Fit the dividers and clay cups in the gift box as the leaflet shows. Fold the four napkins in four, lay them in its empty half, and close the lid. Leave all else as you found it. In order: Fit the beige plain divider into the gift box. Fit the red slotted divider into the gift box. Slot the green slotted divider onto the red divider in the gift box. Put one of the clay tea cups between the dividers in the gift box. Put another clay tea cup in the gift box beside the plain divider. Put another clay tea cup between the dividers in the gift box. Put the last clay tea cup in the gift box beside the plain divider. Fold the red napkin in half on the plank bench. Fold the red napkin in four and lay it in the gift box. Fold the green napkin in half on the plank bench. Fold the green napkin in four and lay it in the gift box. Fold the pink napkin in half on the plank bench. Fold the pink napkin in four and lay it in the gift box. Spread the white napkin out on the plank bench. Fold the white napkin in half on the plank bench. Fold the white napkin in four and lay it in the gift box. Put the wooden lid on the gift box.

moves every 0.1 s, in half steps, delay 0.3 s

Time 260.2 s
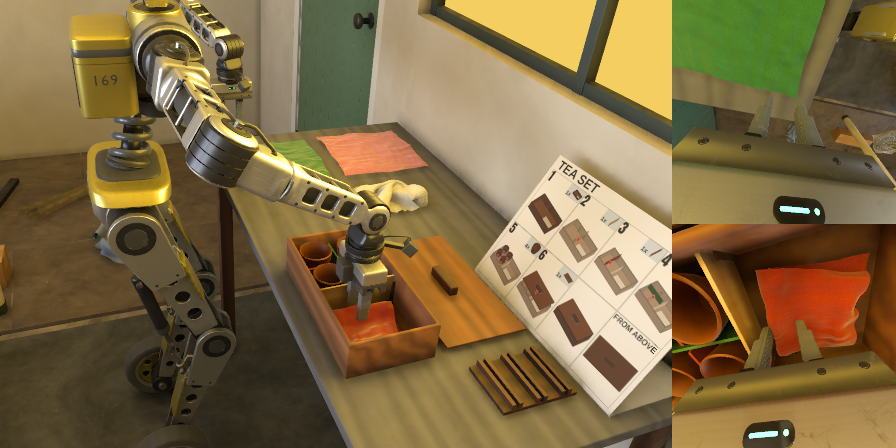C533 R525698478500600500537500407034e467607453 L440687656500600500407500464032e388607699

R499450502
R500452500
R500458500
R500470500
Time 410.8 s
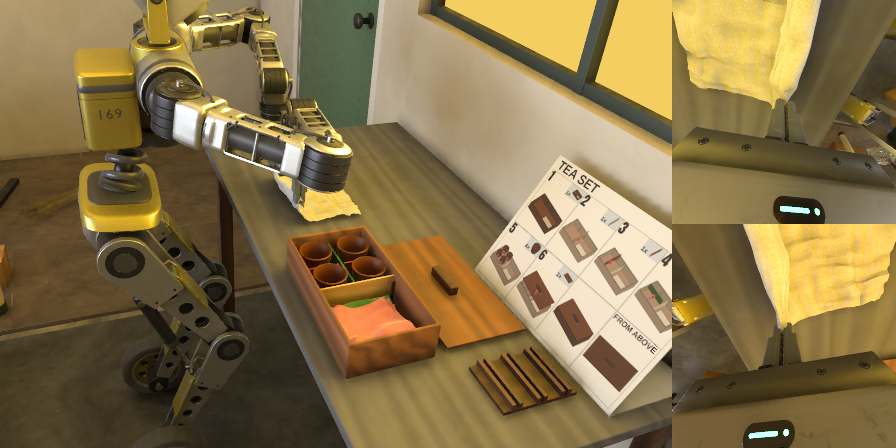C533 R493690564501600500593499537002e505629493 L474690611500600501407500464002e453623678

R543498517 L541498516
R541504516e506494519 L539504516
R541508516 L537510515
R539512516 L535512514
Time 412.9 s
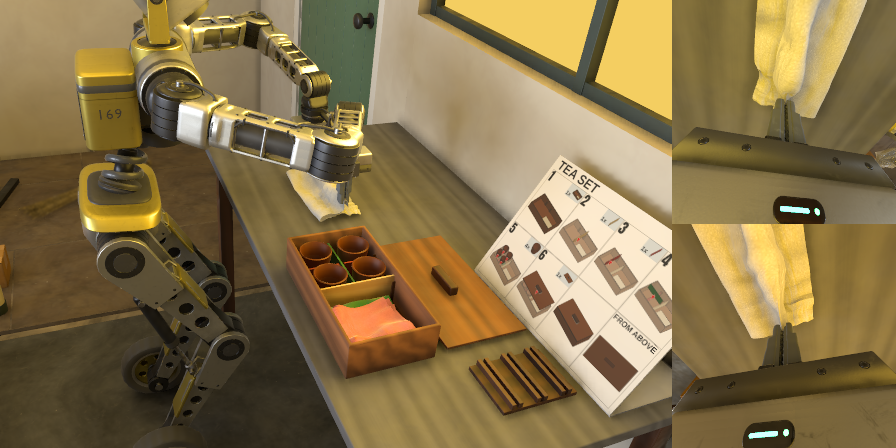C533 R518695575501600500593499537002e508630504 L498696621501600500407500464002e455625677

R504524501 L506522502
R506522502 L506520502
R504518499 L504518501
R502512501 L502512501
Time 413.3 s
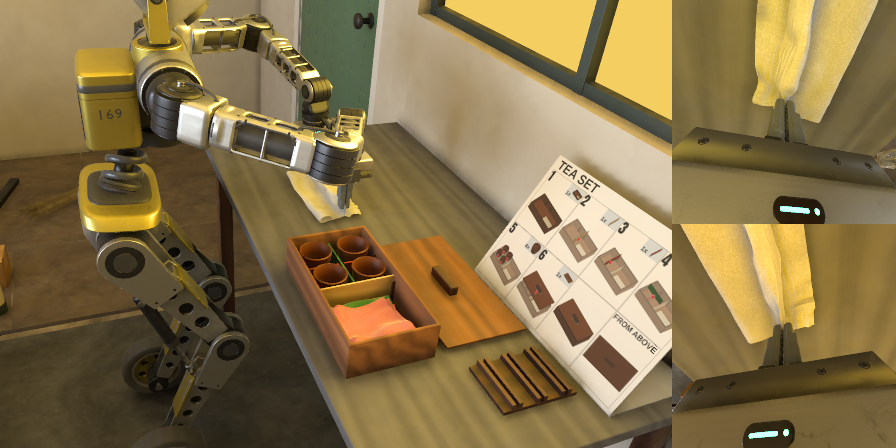C533 R519700575500600500593500537002e508632505 L499700621500600500407500464002e455627676

R502506501 L500506500
L500504500
hold
hold
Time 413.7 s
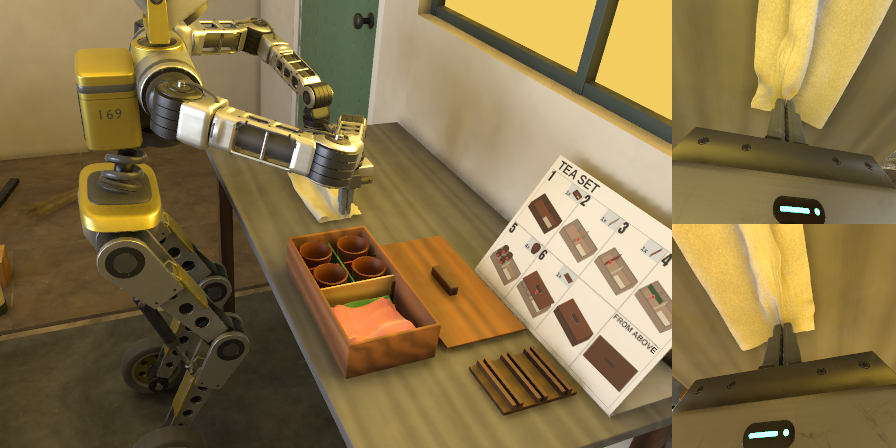C533 R520703575500600500593500537002e508634505 L500703622500600500407500464002e455629676

R502500501500500500510 L504502501502500501508
R506500502500500500516 L506502502502500501516
R508500503 L506502502
R505500504500500500508 L505500504500500500508
R505500504 L506500502
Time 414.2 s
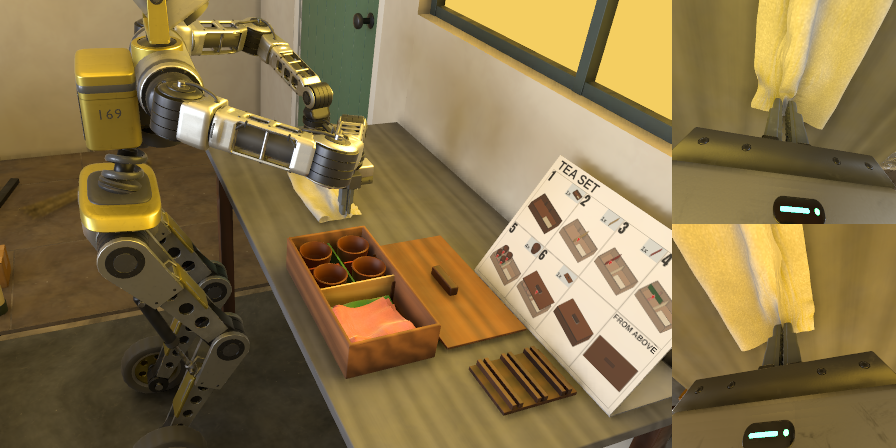C533 R520703575500600500593500537007e508634506 L500703622500600500407500464010e456630675

R506500502500500500508 L506500502500500500508
R506500502 L506500502
R506500502 L506498502
R504500501 L504500501
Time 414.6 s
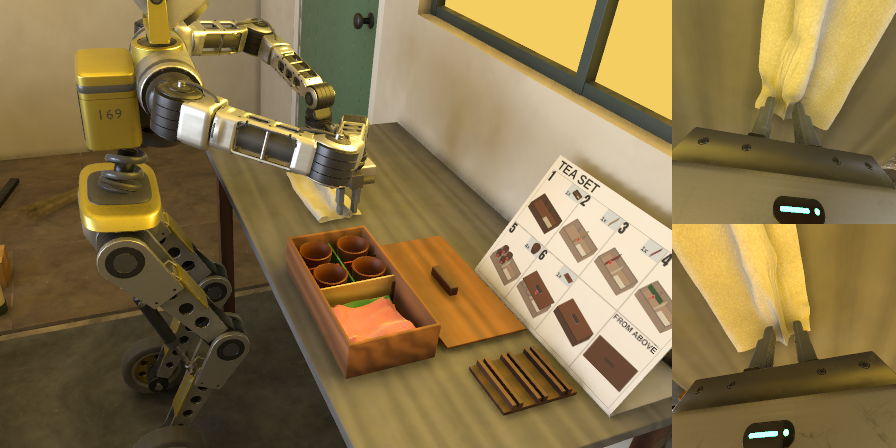C533 R521703576500600500593500537026e508634506 L501703622500600501407500464026e456630675

L502500501
hold
hold
R500488500 L500488500
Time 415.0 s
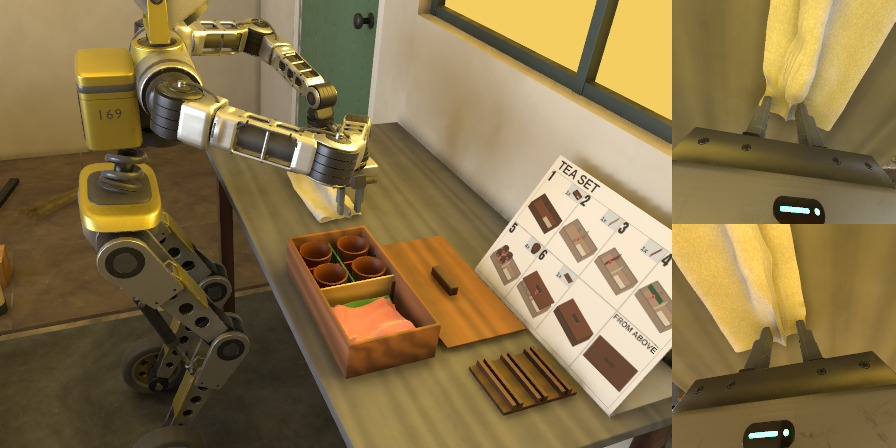C533 R522703576500600500593500537034e509634507 L502703623500600501407500464034e456630675

R500474500 L498474499498498499500
R500468500 L498468499
R500468500500500500466 L498468499499500502466
R502478501 L498480499499500502500
L498492499
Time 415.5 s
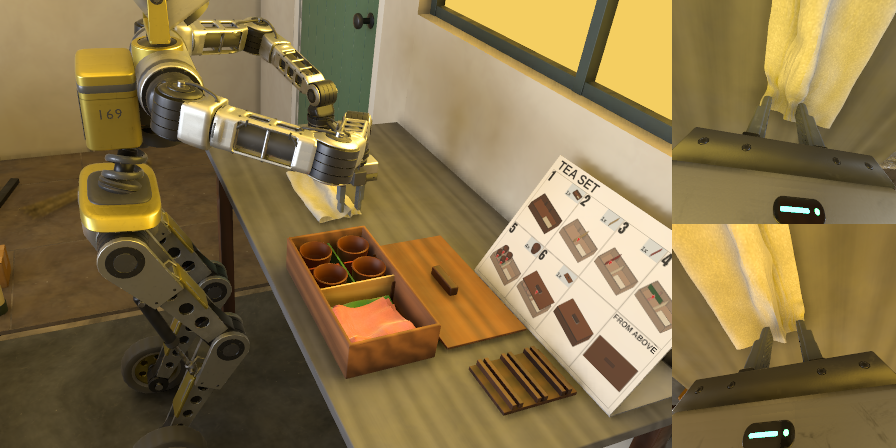C533 R523701576500600500593500537034e509633507 L502701623500600500407500463034e456628675

R500500500 L498498499
hold
L498500499
L498502499
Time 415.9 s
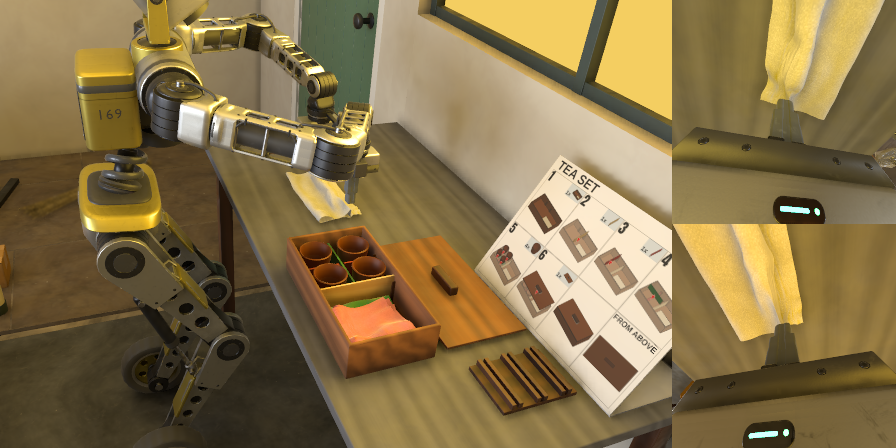C533 R523696576500600500593500537000e509631506 L502696622500600499407500463000e455627676

R498508499 L498508499
R496514499 L496514499
R494518498 L494518498e500502500
R494518498 L494518498
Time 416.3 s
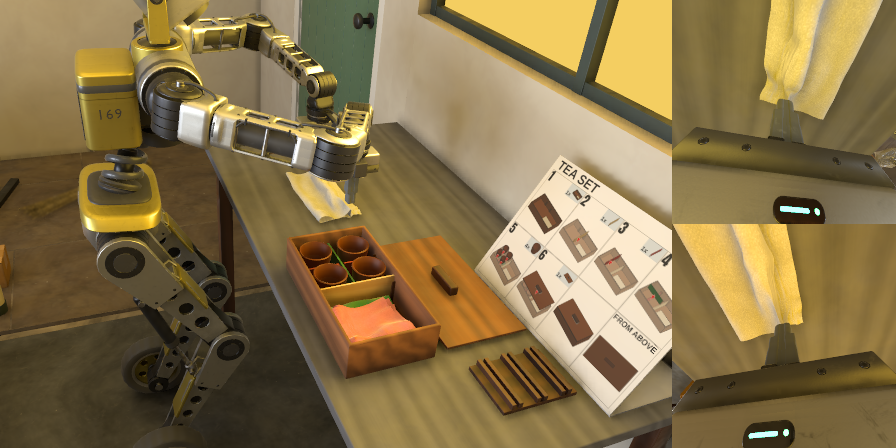C533 R523696576500600500593500537000e509631506 L502696622500600499407500463000e455627676

R492518497 L496516499
R491516497 L496516499
R489516494 L496516499
R489516494 L494516498
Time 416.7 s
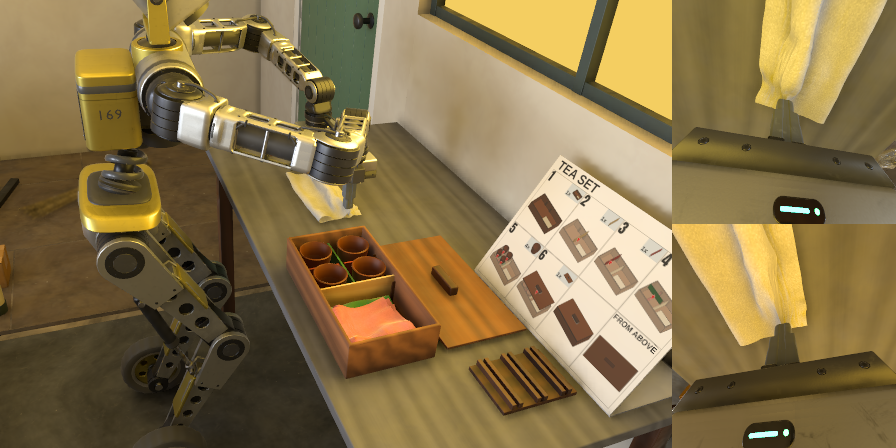C533 R521701576500600500593500537000e509633506 L500700622500600499407500463000e455628676

R491514497 L494514498
R492514497 L496512499
R497512497 L501508498
R499502497
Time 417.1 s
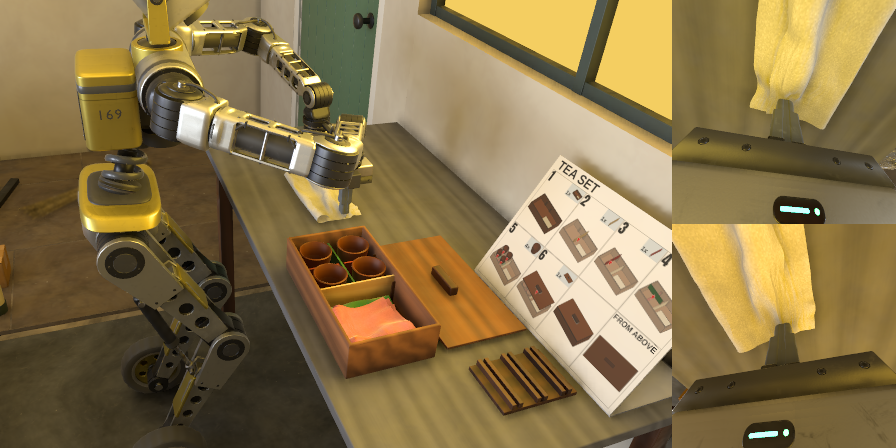C533 R519703575500600500593500537000e508634505 L499703621500600499407500463000e455629676

hold
L499500502
hold
R502500501
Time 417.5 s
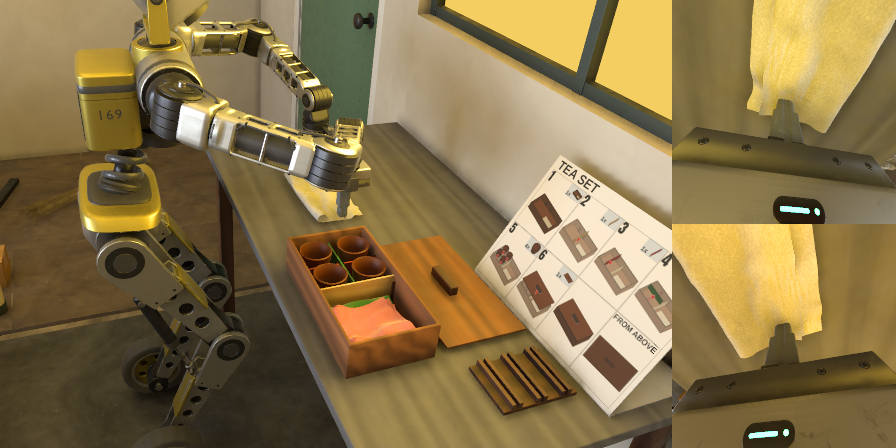C533 R518705575500600500593500537000e508635505 L499705621500600500407500463000e455630675

R504500501 L502500501
R503500503 L504502501
R503500503
R506502502 L503502503
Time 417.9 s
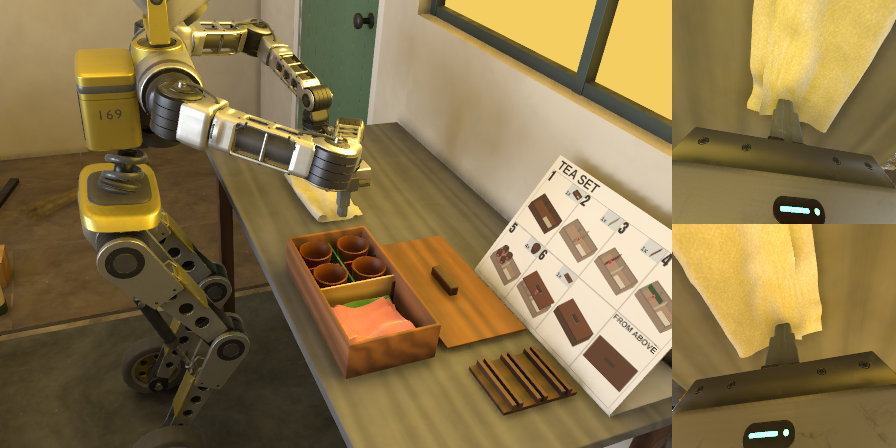C533 R519705575500600500593500537000e508635505 L499705622500600500407500463000e455630675

R508502503
R509500505 L506500502
R511500506 L506500502
R511500504 L506500502
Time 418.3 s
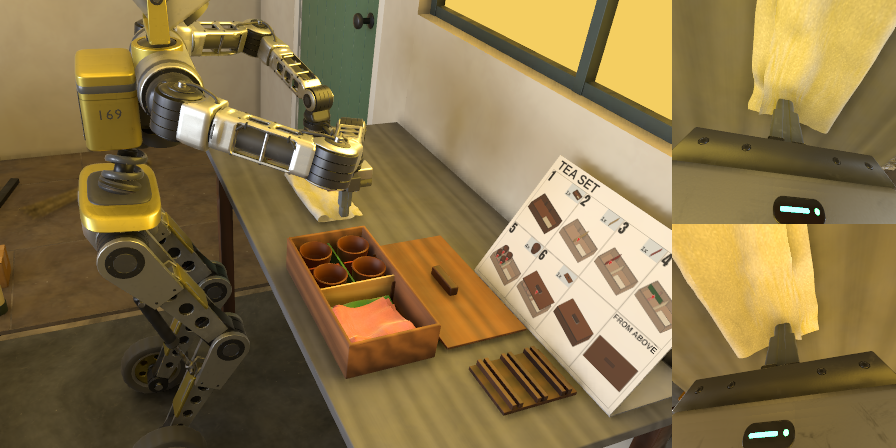C533 R520705575500600500593500537000e508635506 L500705622500600499407500463000e455630675

R509500503 L506500502
R509500505 L506500502
R511500506 L506500502
R509500503 L506500502
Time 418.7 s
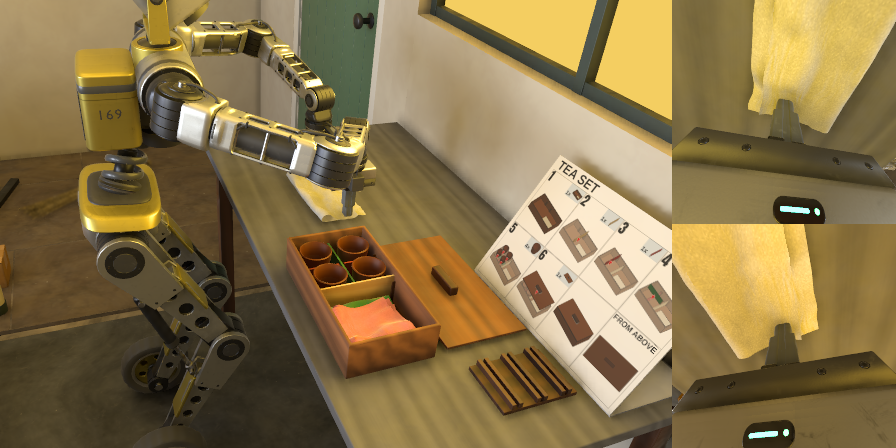C533 R522705576500600500593500537000e508635507 L501705622500600499407500463000e456631675

R508500503 L504502501
L502502501
hold
hold
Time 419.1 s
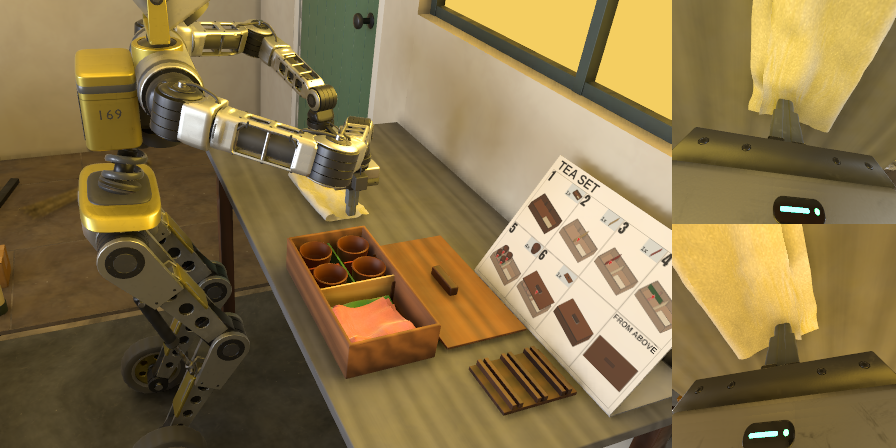C533 R524705577500600500593500537000e509635508 L502705623500600500407500463000e456631675

R500496500 L499494502
R500488500 L499488502
R500478500 L499480502
R500470500500502500500 L499472502
R499466502500506500500 L499466504503502499500
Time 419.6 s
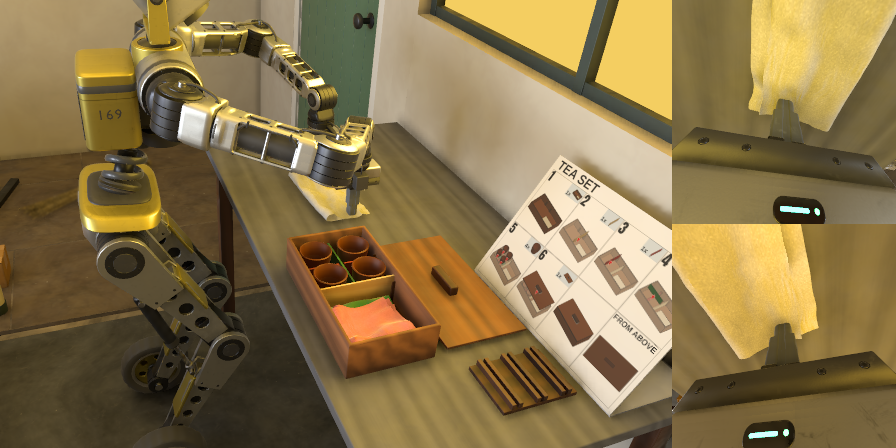C533 R524704577500600500593500537000e509635508 L502704623500600500407500463000e456630675

R496468505500510500540 L495466507503502499540
R493474508500516500540 L494470513500500500500
R492480510500524500540 L490474516e486480516
R491488514500530500511 L489478519
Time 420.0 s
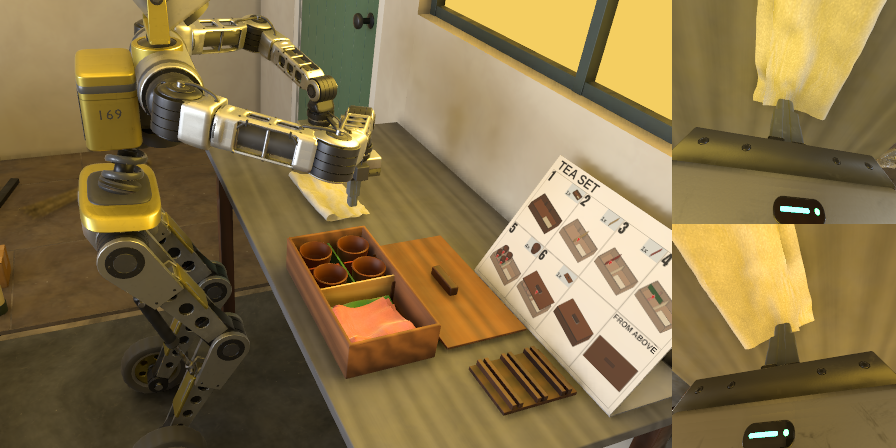C533 R524698578500600500594500534000e509633508 L502698624500600501407501464000e455628676

R488492515500534500500 L488480521
R486494516498536499500 L488482523
R486492516498536499500 L486482521
R488492517500536500500 L486482521
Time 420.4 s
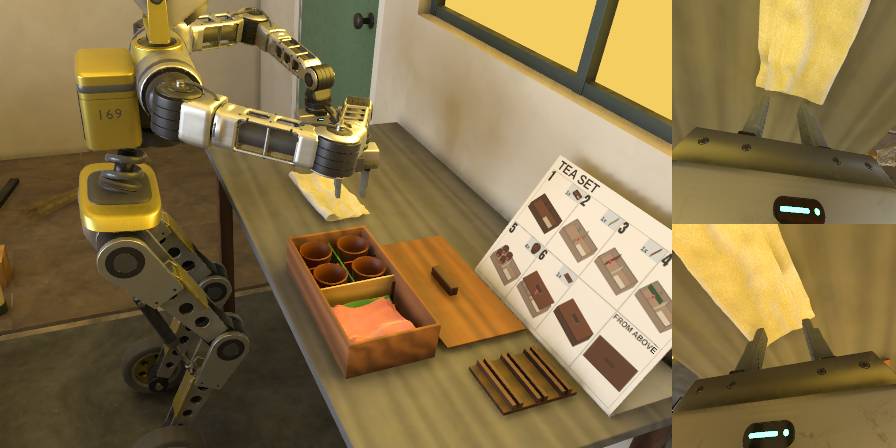C533 R522694580500600500599500515050e509631509 L500692627500600500407500464040e452624679

R488494515502536501500e502494511 L488482521
R488494515500536500500 L488482523
R488494515501536498500 L485484525
R488496517500536500500 L482484528
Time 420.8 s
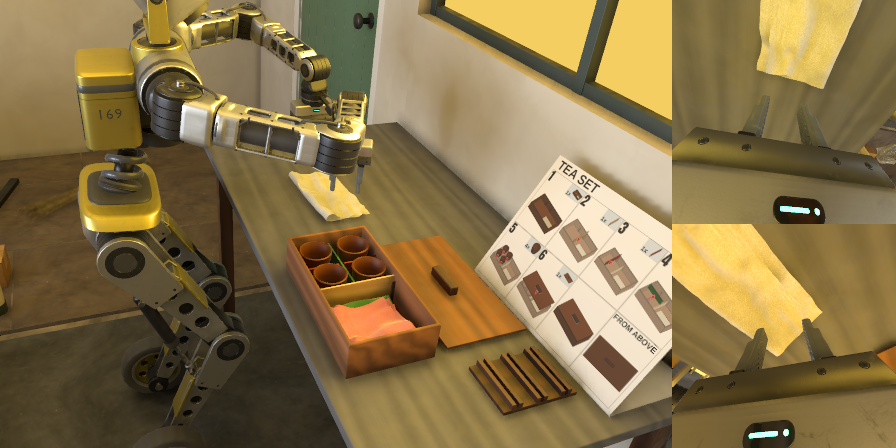C533 R519692584500600500599500484050e510631513 L497688633500600500407500464040e447621684

R488502517500536500540 L480486533500500500530
R488506517500536500500 L477488541
R487510519500534500500 L474490546e455490527
R487512519500536500500 L472490550e454488524
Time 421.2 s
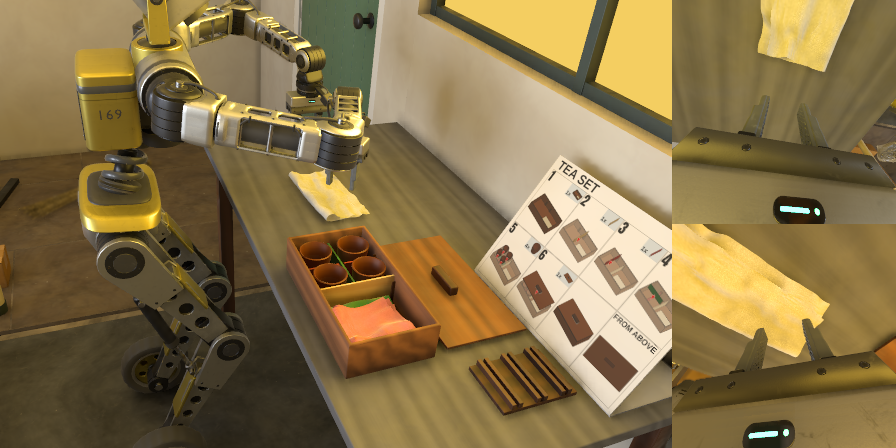C533 R517691587500600500592500461050e510630515 L494685638500600500407500464040e443620687

R487514519500536500500 L472492552
R488514517500536500500 L472492552
R487512519500536500500 L471490553
R485512518500536500500 L469490553
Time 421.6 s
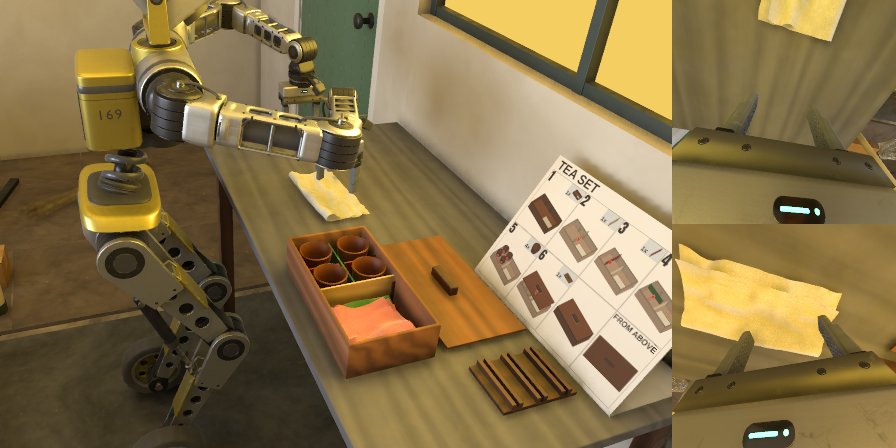C533 R513694592500600500576500435090e510633520 L487682650501600500407501463070e430618694

R487512519501534498500 L470492551
R488512515501530498500 L474494546
R489512513500526500500 L478494539
R493508508500520500500 L486496527
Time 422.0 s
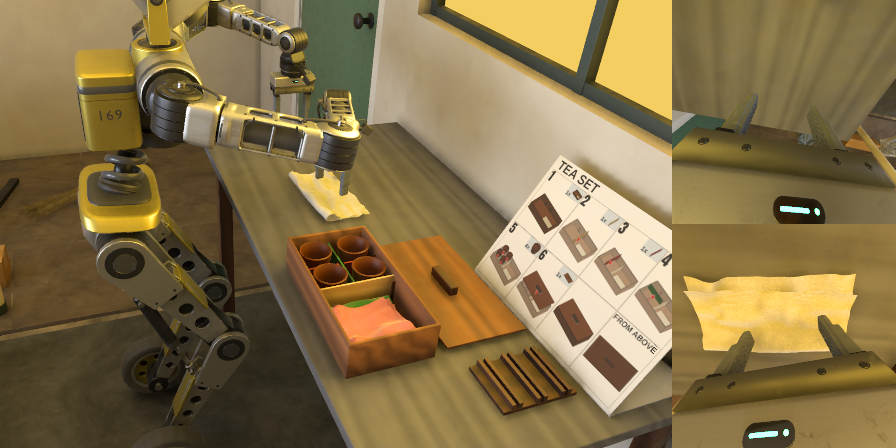C533 R511696595500600500558500419090e510635523 L481680660501600500407501464070e421618697

R495504507500512500500 L490498518
R499502502500506500500
R499500502 L499500504
R500500500
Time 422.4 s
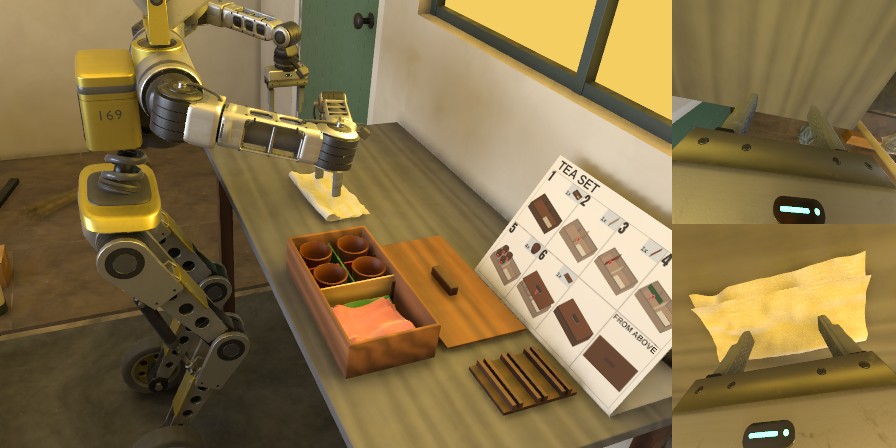C533 R509698598501600500543499410090e509637526 L477679667501600500407501464070e413619699

L500500500
hold
R500504500
R500508500
R500512500502498501500
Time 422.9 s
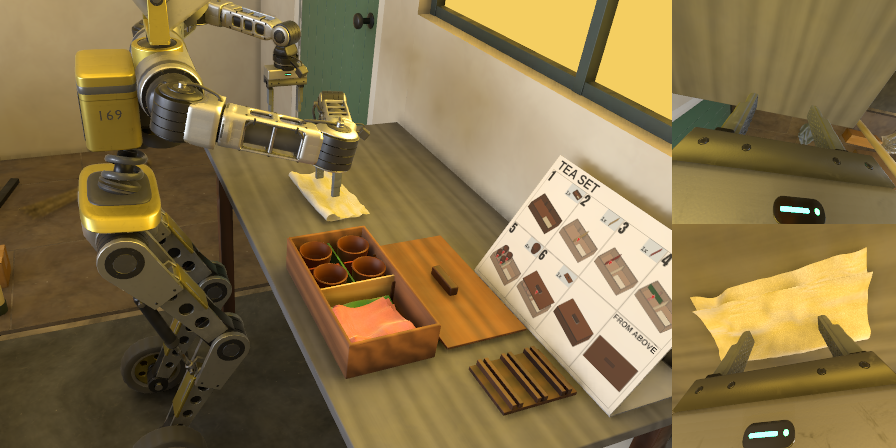C533 R509699598501600500541499409090e509637526 L477679668500600500407500463070e412619700

R500516500
R500520500500498500500
R500520500499498502500
R500516500
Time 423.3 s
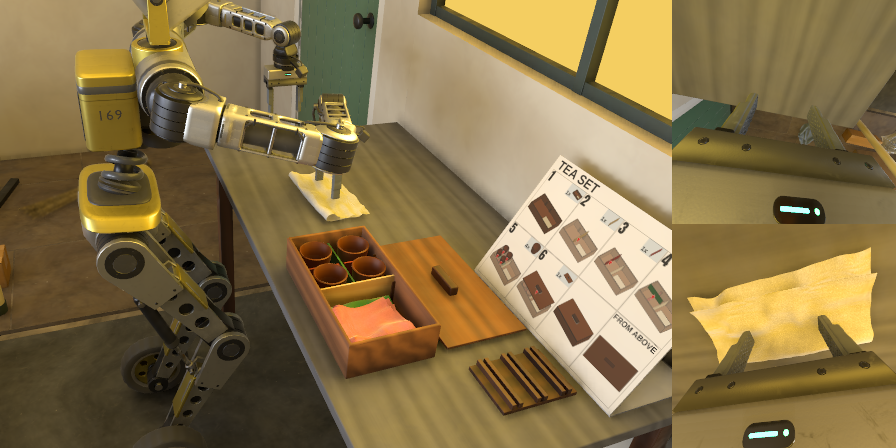C533 R509701598500600500542500409090e509638526 L477679668500600500407500463070e412619700

R500514500500498500500
R499510502
R499508502
hold
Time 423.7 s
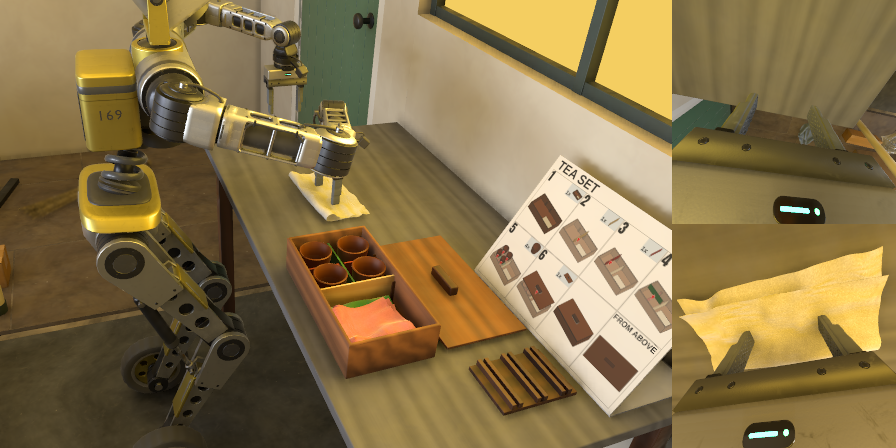C533 R509704598499600500543500410090e509640526 L477679668500600500407500463070e412619700

R500508500
hold
hold
R500508500500500500494
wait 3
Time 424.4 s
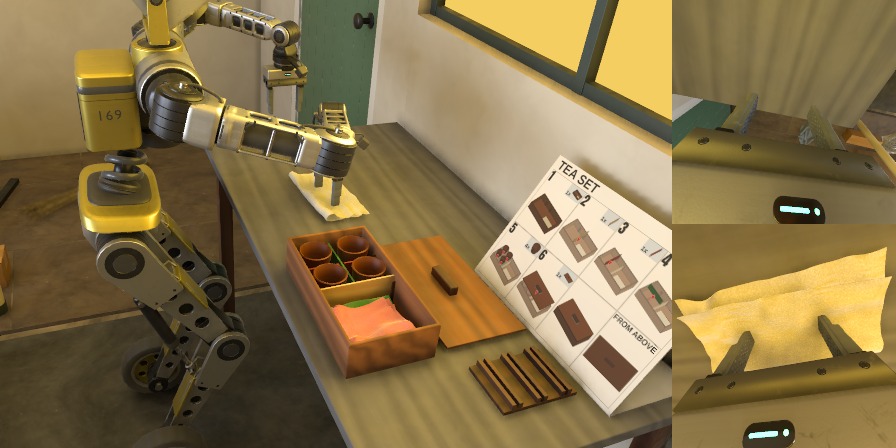C533 R509705598500600500543500410090e508640527 L477679668500600500407501463070e412619700

R501508498500500500495
hold
hold
hold
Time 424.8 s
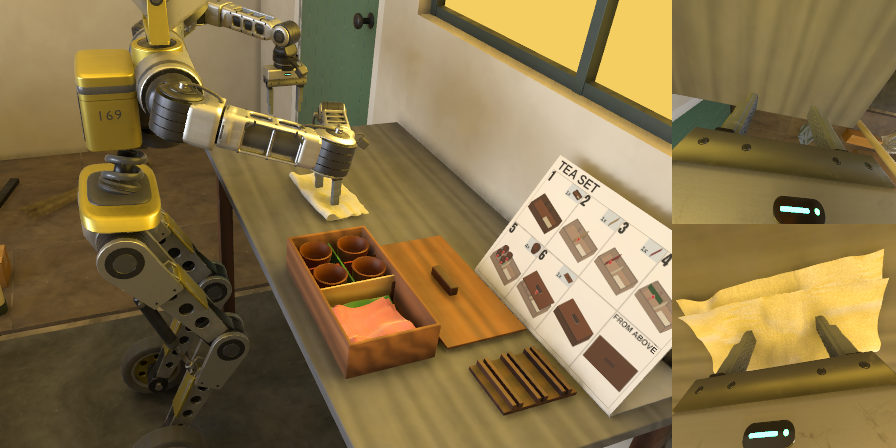C533 R509705598500600500544500410080e508640527 L477679668500600500407501463070e412619700

R501508498499502502494
hold
hold
R499508497500500500500
R498508499500500500495
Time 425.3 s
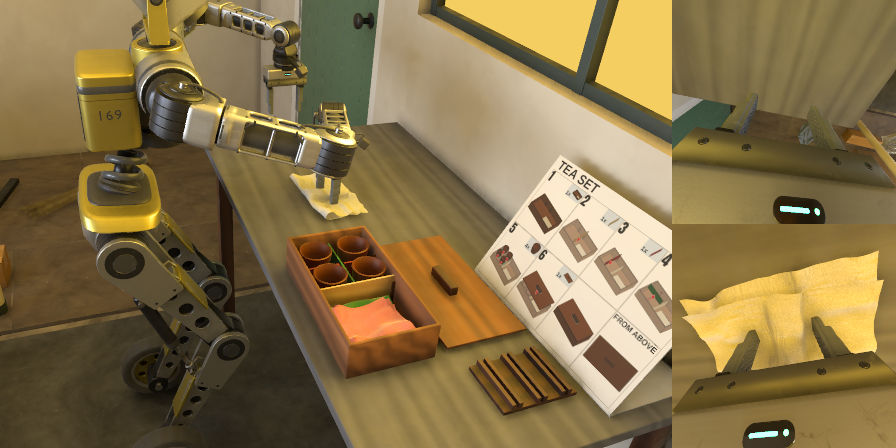C533 R509705598500600500543500410074e508640527 L477679668500600500407501463070e412619700

hold
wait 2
R500508500500500500495
hold
hold
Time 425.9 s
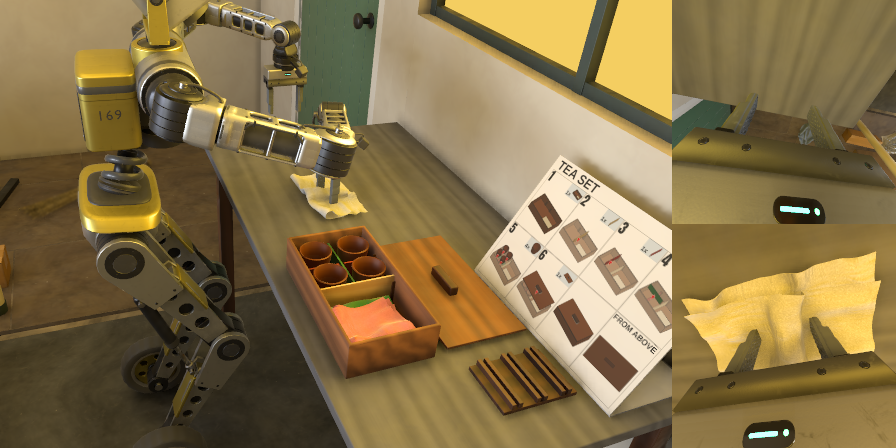C533 R509705598500600500543500410069e508640527 L477679668500600500407501463070e412619700

hold
R499508497499500502494
hold
hold
hold
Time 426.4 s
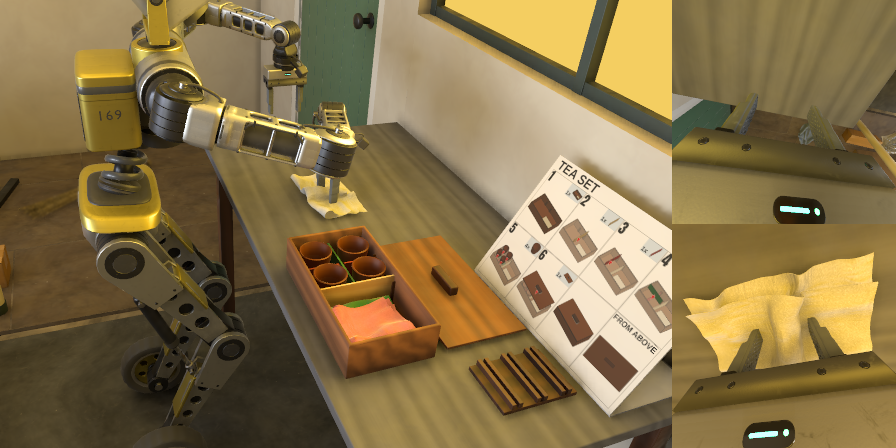C533 R509705598500600500543500410059e508640527 L477679668500600500407501463070e412619700

R499508497500500500496
hold
hold
hold
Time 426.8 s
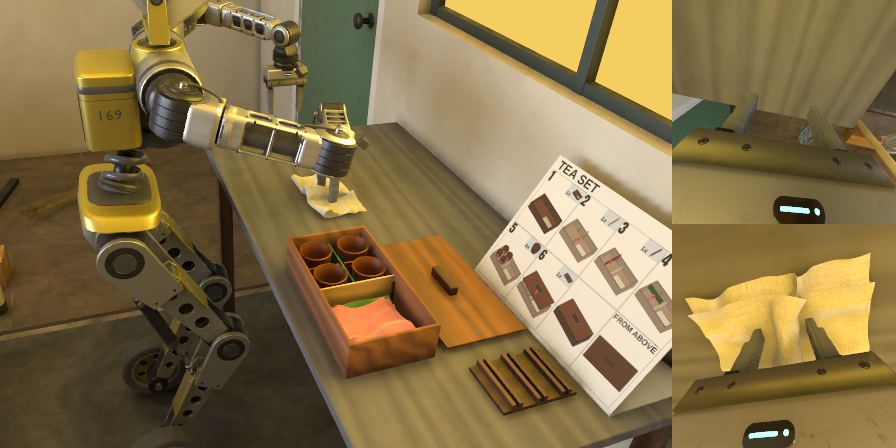C533 R509705598500600500543500410055e508640527 L477679668500600500407501463070e412619700

R501508498499500502494
hold
R498508499
hold
R500508500500500500495
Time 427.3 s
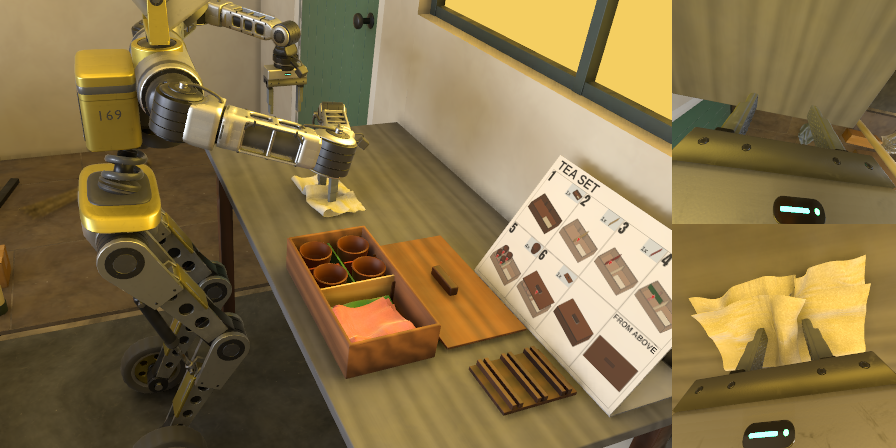C533 R509705598500600500544500410049e508640526 L477679668500600500407501463070e412619700

hold
hold
hold
R498508499500500500494
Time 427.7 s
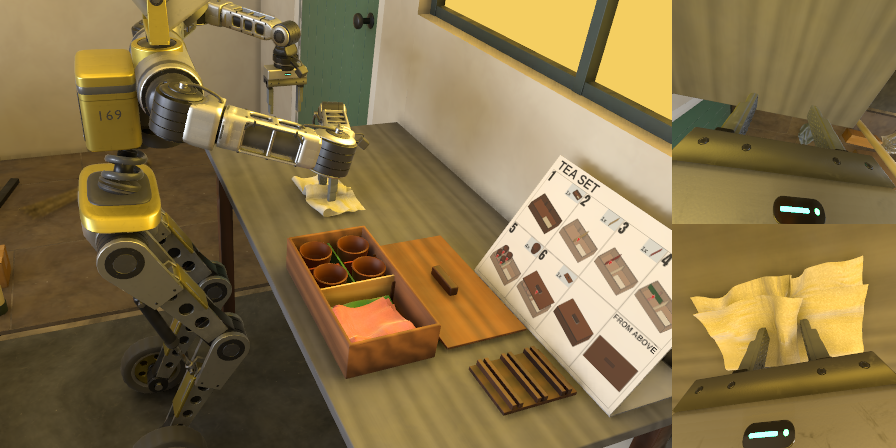C533 R509705598500600500544500410044e508640527 L477679668500600500407501463070e412619700

hold
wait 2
R501508498499502502495
hold
hold
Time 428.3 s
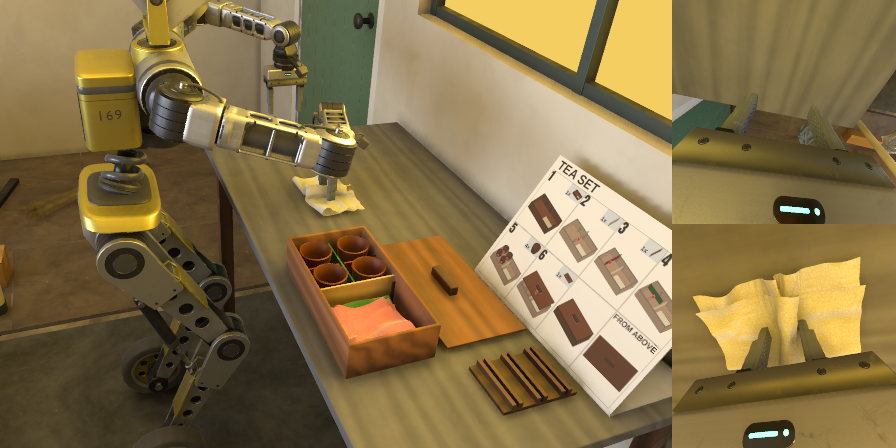C533 R509705598500600501544500410039e508640527 L477679668500600500407501463070e412619700

R499508497
R499508497500500500495
hold
hold
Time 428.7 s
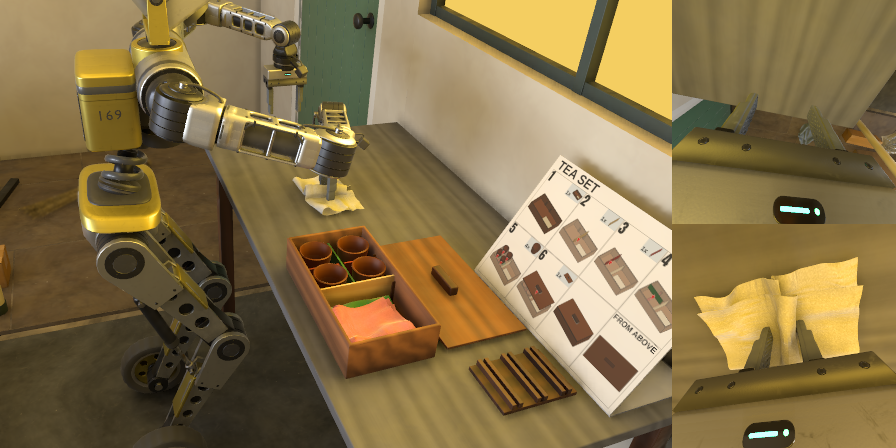C533 R509705598500600500543500410034e508640527 L477679668500600500407501463070e412619700

hold
R500508500499500502494
hold
hold
hold
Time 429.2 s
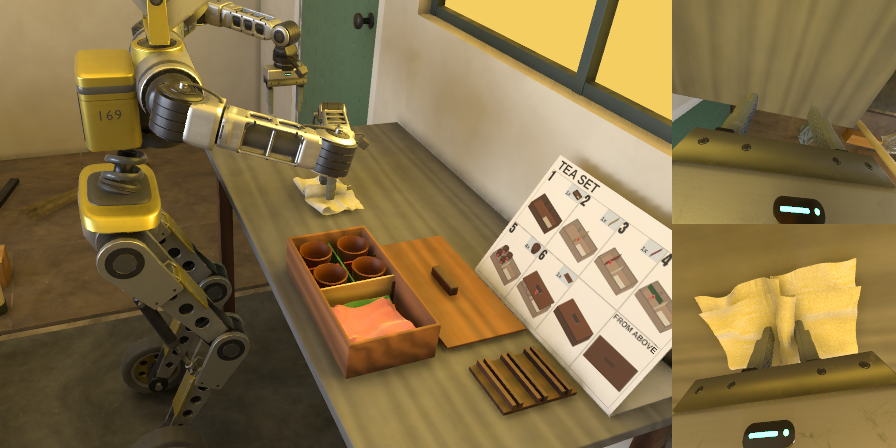C533 R509705598500600501543500410024e508640526 L477679668500600500407501463070e412619700

R498508499500500500495
hold
hold
hold
R499508497500500500494
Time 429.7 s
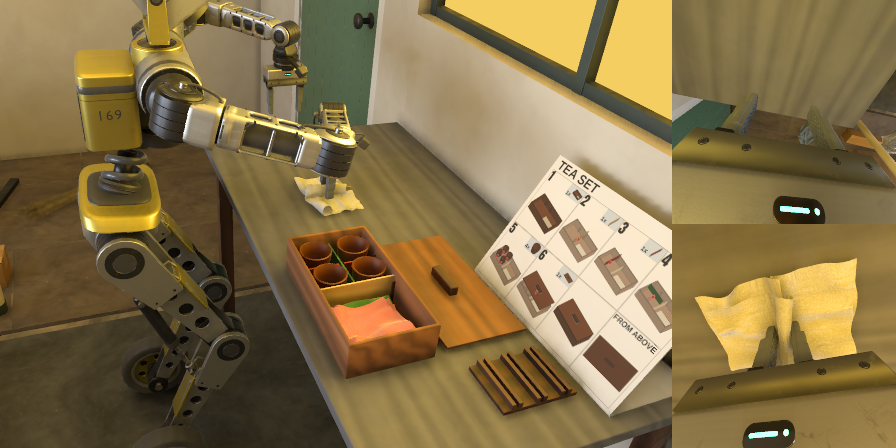C533 R509705598500600500543500410020e508640527 L477679668500600500407501463070e412619700

hold
hold
hold
R501508498499500502495
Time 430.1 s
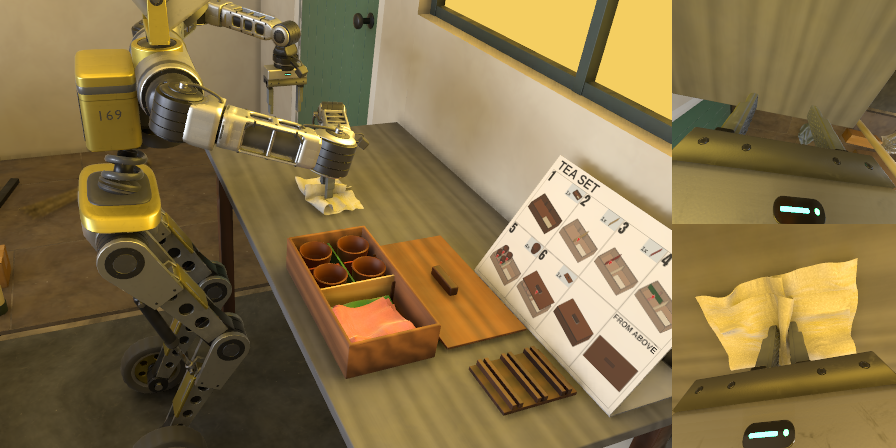C533 R509705598500600501543501410014e508640527 L477679668500600500407501463070e412619700

hold
R499508497
hold
R500508500500500500497
hold
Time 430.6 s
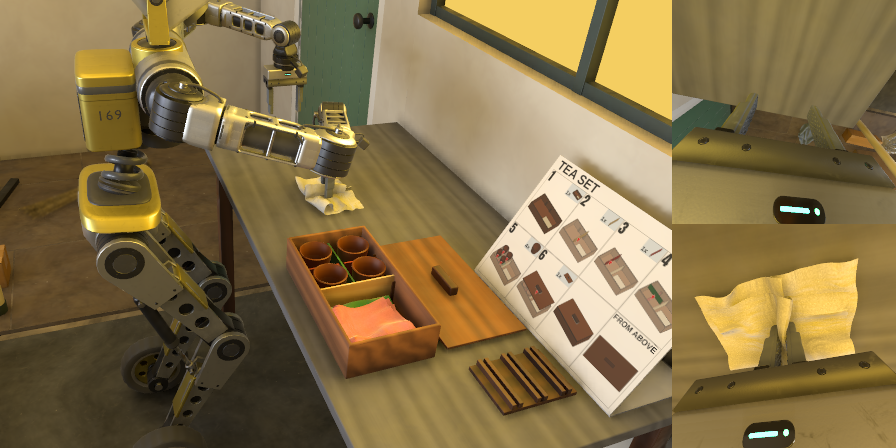C533 R509705598500600501544501410009e508640526 L477679668500600500407501463070e412619700

R499508496497502501504
R499508497
R501508498500500500495
hold
